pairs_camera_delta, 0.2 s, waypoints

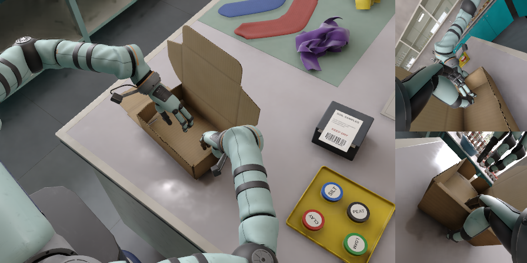R 42 63 1053, 3 55 84, -58 -67 46, 53, tips 13 7 104, 18 72 105, 4 72 105. L -52 -18 990, 26 65 71, -81 -26 53, 41, tips 13 -13 104, 18 -66 106, 3 -67 105. Base. Camera 924, -6 -57 -82

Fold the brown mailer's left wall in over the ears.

R: position x=+1 y=+4 z=+6 rotation rx=-1.1 ry=+0.0 rz=-0.5 grip=-1 thumb thumb_x=+0 thumb_y=+0 thumb_z=+0 index index_x=+0 index_y=+0 index_z=+0 middle middle_x=+0 middle_y=+0 middle_z=+0 | L: position x=-23 y=-40 z=+26 rotation rx=+0.3 ry=-1.2 rz=+0.2 grip=+11 thumb thumb_x=+0 thumb_y=+6 thumb_z=+0 index index_x=+0 index_y=-5 index_z=+0 middle middle_x=+0 middle_y=-5 middle_z=+0 | base forward=+0 left=+0 turn_left=+0.0
